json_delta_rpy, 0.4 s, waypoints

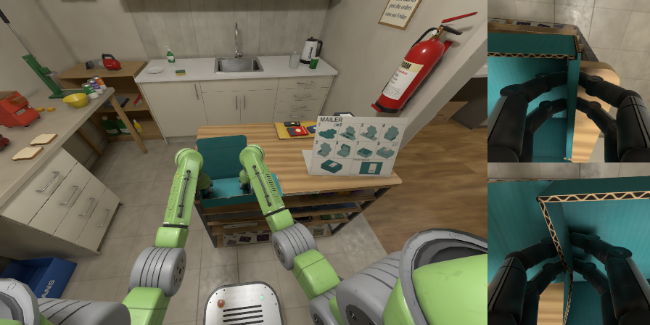R 547 -78 879, 15 1 -99, -3 100 0, 0, tips 19 -7 145, 18 7 145, -18 7 146, -18 -7 146. L 519 138 899, 12 0 -99, -4 100 0, 5, tips 18 13 144, 18 -7 141, -18 -7 141, -18 13 144. Base. Head -6 48. Camera 102 -9 1551, 67 -7 -74, -10 -99 0

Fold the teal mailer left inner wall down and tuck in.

{"right": {"position": {"x": -2.2, "y": 0.3, "z": -21.2}, "rotation": {"roll": 0.0, "pitch": 0.3, "yaw": -0.1}, "thumb": {"thumb_x": 0.1, "thumb_y": 7.8, "thumb_z": -2.2}, "index": {"index_x": 0.0, "index_y": -12.7, "index_z": -4.4}, "middle": {"middle_x": 0.0, "middle_y": -13.0, "middle_z": -5.1}, "ring": {"ring_x": 0.0, "ring_y": 12.0, "ring_z": -5.2}}, "left": {"position": {"x": 0.6, "y": 1.5, "z": -19.2}, "rotation": {"roll": -0.1, "pitch": 0.7, "yaw": -0.1}, "grip": 0.00, "thumb": {"thumb_x": 0.0, "thumb_y": -3.7, "thumb_z": -0.9}, "index": {"index_x": 0.0, "index_y": 2.0, "index_z": 0.0}, "middle": {"middle_x": 0.0, "middle_y": 2.0, "middle_z": 0.0}, "ring": {"ring_x": 0.0, "ring_y": -6.1, "ring_z": -2.1}}, "head": {"pan": -0.1, "tilt": 0.0}}
